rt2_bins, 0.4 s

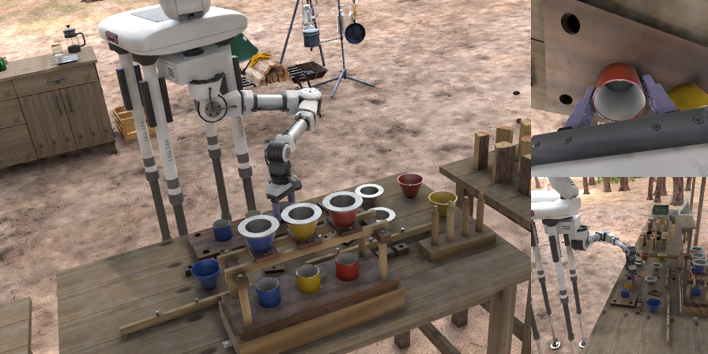R 595 46 48, -1 -1 -100, 31 -95 0, 65. Base. Camera 2022 -779 1010, -79 43 -45, 52 84 -12

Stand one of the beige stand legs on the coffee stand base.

0 128 128 131 128 128 128 78 128 128 128
